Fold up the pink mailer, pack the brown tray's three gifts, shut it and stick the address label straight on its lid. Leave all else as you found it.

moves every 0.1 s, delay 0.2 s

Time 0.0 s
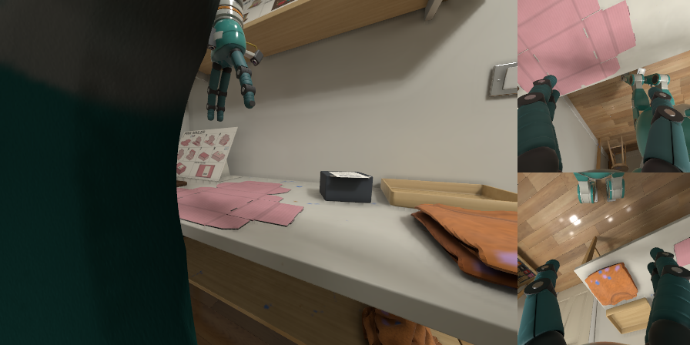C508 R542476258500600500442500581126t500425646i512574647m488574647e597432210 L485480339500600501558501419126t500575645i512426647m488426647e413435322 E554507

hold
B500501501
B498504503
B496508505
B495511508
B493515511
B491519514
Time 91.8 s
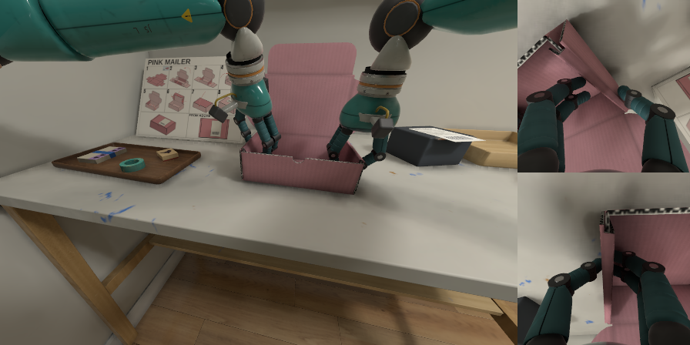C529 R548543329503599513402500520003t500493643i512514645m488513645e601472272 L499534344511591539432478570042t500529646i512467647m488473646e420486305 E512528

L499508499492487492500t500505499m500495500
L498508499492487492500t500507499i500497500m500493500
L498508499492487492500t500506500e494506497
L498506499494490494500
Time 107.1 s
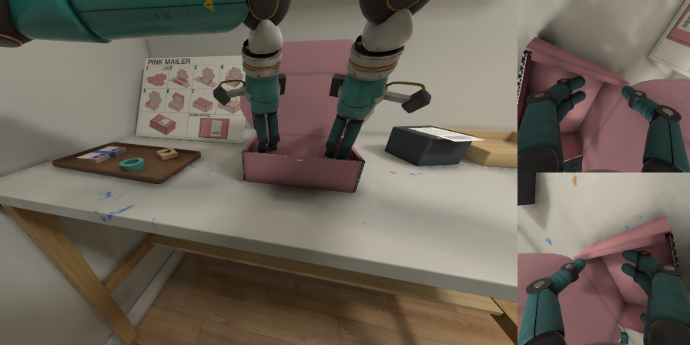C529 R544530335517587546446547431053t500464645i512534646m488534647e598460274 L502529346502587549475453585052t500535645i512466647m488466647e426480308 E512528

hold
hold
R499487497499501501500 L500486496498495499500e502490502
R499474493498502502500t500504500i500496500m500496500 L498471493496490497500t500504500i500496499m500496500
R503467491497503503500t500510500i500490500m500495500 L490466495494486496500t500507500i500493499m500493500
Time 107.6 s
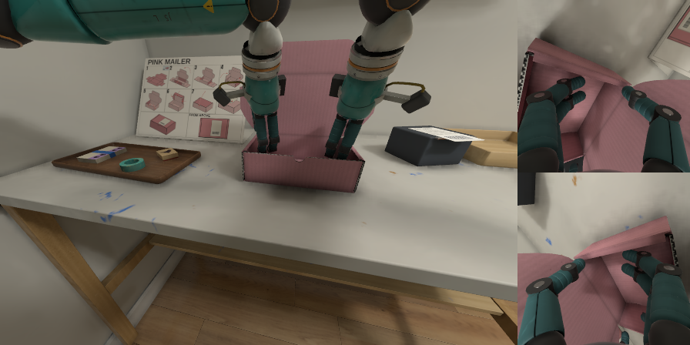C529 R544530335517587546446547431053t500464645i512534646m488534647e598460274 L502530346502587549475453585053t500535645i512466647m488466647e426480308 E512528

R509471491495505504500t500505500i500495500m500495500e509480491 L480474498493484497500i500494500m500494500
R522473493493507506500t500505500i500495500m500495500 L468483506493484496500
R535478494491508507500t500503500i500497500m500495500 L458492512492484496500
R541480494491509508500t500504499m500498499 L452496514492484496500
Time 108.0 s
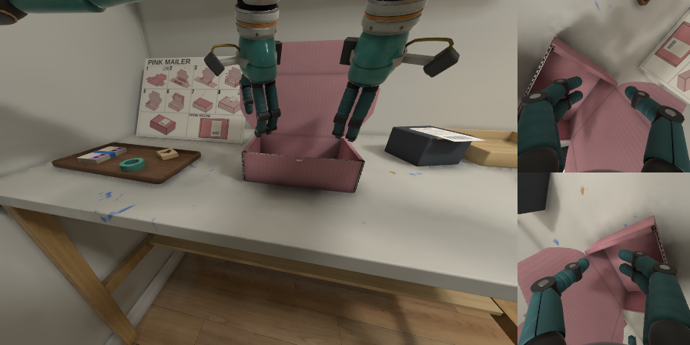C529 R545519332515589543442543431043t500470645i512529647m488531647e601452271 L498519344499590543460460582061t500540645i512461646m488461647e425474309 E512528

R542481493491509508500t500513497i500490498m500491498 L452496514493483496500
R542481493491509508500t500504499i500497499m500497499 L452495514493483496500
R539483494491508507500t500509498i500493498m500492499 L452496514493484496500
R525490497494505504500t500494502i500504501m500502501 L451496514493484496500
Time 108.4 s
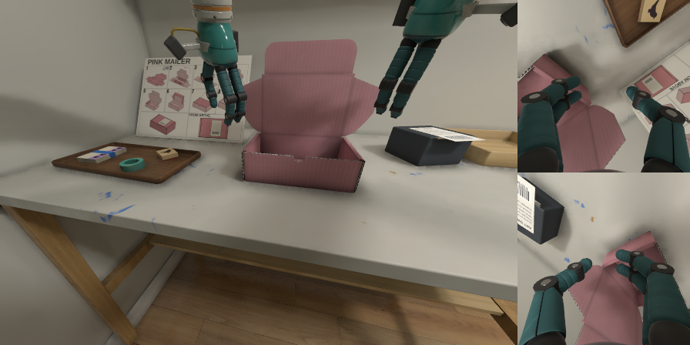C529 R562509329509596528428525436030t500477644i512524646m488525646e612448261 L477514349495595531436473572066t500542645i512459647m488459647e412473305 E512528

L451496514493484497500
R500500500 L451496515493483497500
L452496515493483496500
L452495514493484496500
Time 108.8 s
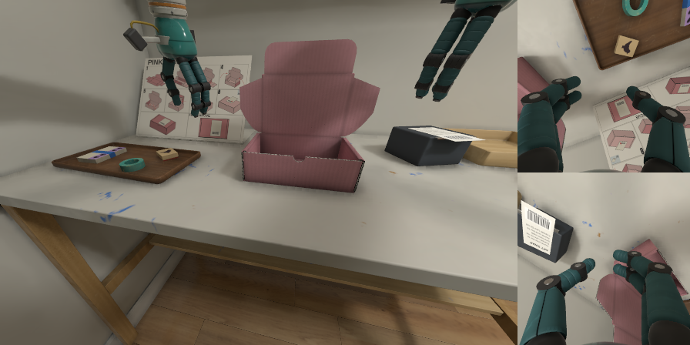C529 R573504327504598519421515440028t500477645i512522646m488522646e616447256 L456513355494598519419484556066t500542645i512459647m488459647e401471301 E512528

L451495514493484496500
L452496514493484496500
L455496513493485496500
L472498508496490498500
